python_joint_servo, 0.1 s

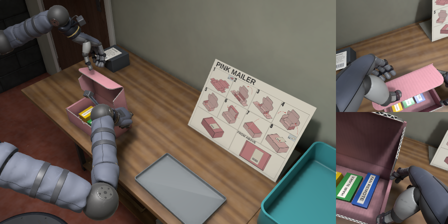R joints 49 50 -62 114 44 -59 70, 533 -132 862, -2 40 -92, 100 -1 -3, 86, tips 18 -5 124, 26 95 125, 6 96 125, -10 40 64, -21 39 58. L joints 77 23 -57 92 64 -91 72, 581 19 1044, -21 -39 -90, -97 -6 25, 36, tips 15 -22 125, 21 -72 126, 4 -73 125, -12 -72 121, -27 -75 109. Torso joints 656. Base. Camera 41 -922 1750, 52 53 -67, 71 -71 0
right.servo_j([0.860, 0.881, -1.080, 1.983, 0.775, -1.024, 1.219])
right.gripper.move(0.086)
right.move_thumb(0.018, -0.005, 0.124)
right.move_index(0.026, 0.095, 0.125)
right.move_middle(0.006, 0.096, 0.125)
right.move_ring(-0.010, 0.040, 0.064)
right.move_little(-0.021, 0.039, 0.058)
left.servo_j([1.345, 0.399, -0.995, 1.600, 1.110, -1.587, 1.262])
left.gripper.move(0.036)
left.move_thumb(0.015, -0.022, 0.125)
left.move_index(0.021, -0.072, 0.126)
left.move_middle(0.004, -0.073, 0.125)
left.move_ring(-0.012, -0.072, 0.121)
left.move_little(-0.027, -0.075, 0.109)
torso.move(0.656)
base.move(0.000, 0.000, 0.000)

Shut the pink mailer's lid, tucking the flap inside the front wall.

right.servo_j([0.814, 0.871, -1.085, 2.005, 0.658, -1.047, 1.315])
right.gripper.move(0.072)
right.move_thumb(0.015, -0.001, 0.124)
right.move_index(0.024, 0.095, 0.125)
right.move_little(-0.021, 0.039, 0.059)
left.servo_j([1.312, 0.403, -1.004, 1.594, 1.095, -1.561, 1.252])
left.move_middle(0.004, -0.072, 0.126)
left.move_ring(-0.012, -0.073, 0.121)
torso.move(0.655)
